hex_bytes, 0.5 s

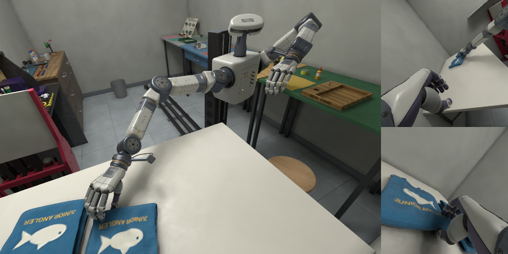R -283 531 303, -16 80 -58, -21 -60 -77, 36, tips 15 21 124, 21 72 125, 4 72 125, -12 72 122, -28 73 109. L 310 326 682, -29 91 -31, 62 42 66, 22, tips 15 -28 124, 21 -66 125, 4 -65 125, -13 -67 121, -28 -68 109. Base. Camera 1362, -3 58 81, 100 5 0

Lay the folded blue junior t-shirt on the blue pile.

8047B47B7800800800C3E8028368017FF79C80180179D80180079B8007FD79F801800800800800800800C2F800800800800800800800800800800800800800800800800800800
